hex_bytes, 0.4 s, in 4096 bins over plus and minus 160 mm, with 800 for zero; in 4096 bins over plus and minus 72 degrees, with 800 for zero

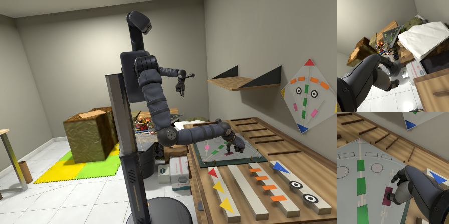R 327 535 896, -11 94 32, 99 7 14, 20, tips 15 21 124, 15 68 124, 7 44 74, -10 41 66, -21 39 59. L 101 284 1527, 0 100 0, 19 0 -98, 33, tips 15 -23 125, 24 -71 126, 6 -71 125, -10 -40 66, -21 -39 59. Base. Camera 1427, -3 27 96, 99 11 0

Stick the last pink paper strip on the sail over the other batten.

800800800800800800C8C80681F7FE7F67FD816800800800800800800800800800800800800800800800A8F800800800800800800800800800800800800800800800800800800
